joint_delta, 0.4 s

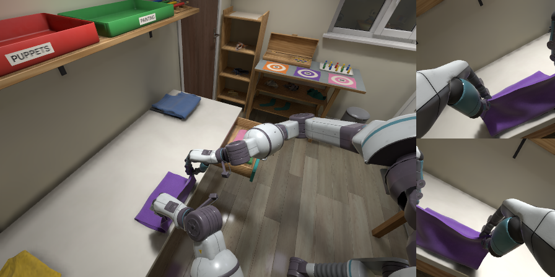R joints 64 49 -58 123 12 -69 70, 703 -130 926, 32 11 -94, 95 0 33, 0, tips 20 53 151, 31 66 154, 5 64 152. L joints 44 25 -31 122 3 -76 43, 708 82 926, 33 -11 -94, -94 -1 -33, 0, tips 20 -51 152, 30 -64 155, 5 -63 153. Torso joints 479. Base. Camera 434 352 1649, 28 -68 -68, -91 -41 4

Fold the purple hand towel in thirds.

R597434496343728456385500t506528487i497477489m501491496 L617455513344649392446500t506469485i499524488m501510495 B500500500
